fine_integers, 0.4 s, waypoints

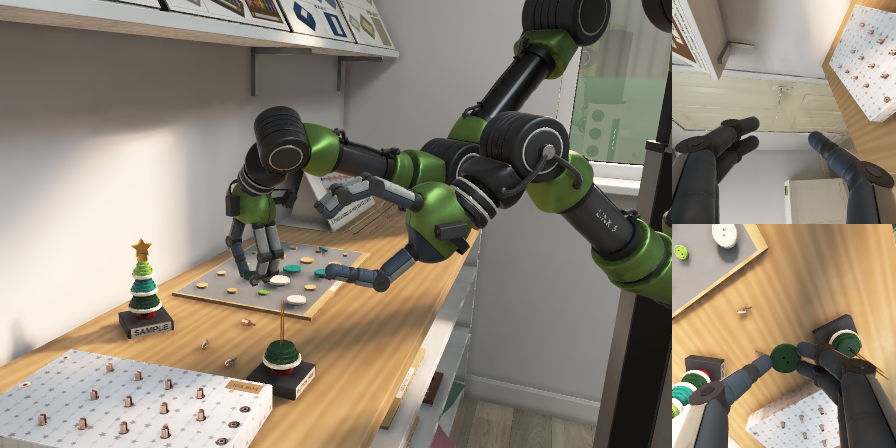R 639 37 941, 0 0 -100, -72 70 0, 25, tips 0 -21 145, 12 22 146, -12 20 147. L 507 338 1092, 96 26 -13, -13 -3 -99, 53, tips 0 35 145, 12 -35 146, -12 -35 146. Base. Camera 512 907 1265, -1 -96 -26, -100 0 4
63912,3737,94125,-12210,28936,14,2495,0,-2106,14455,1151,2185,14649,-1151,2014,14653,50665,33752,109234,-14286,10941,-9589,5304,0,3543,14531,1151,-3471,14640,-1152,-3471,14640,0,0,0

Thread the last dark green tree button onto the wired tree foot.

60489,13180,96784,-9864,29829,-17,1008,0,-656,13893,1151,887,14250,-1151,804,14218,50662,33786,109224,-14278,10949,-9589,5326,0,3575,14530,1152,-3434,14619,-1151,-3434,14619,12,-6,0
